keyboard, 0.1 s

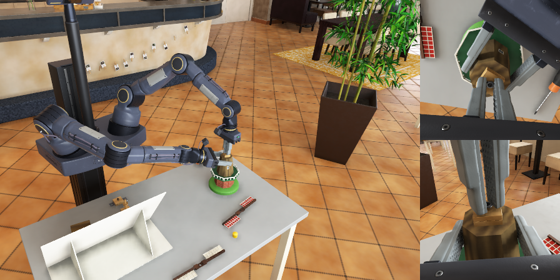R 127 856 1227, 93 26 26, 27 0 -96, 62. L 125 808 1226, 0 100 0, -69 0 72, 9. Base. Camera 1018, 3 52 85, 100 -5 0

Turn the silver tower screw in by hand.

R> x10 L> e12 x9
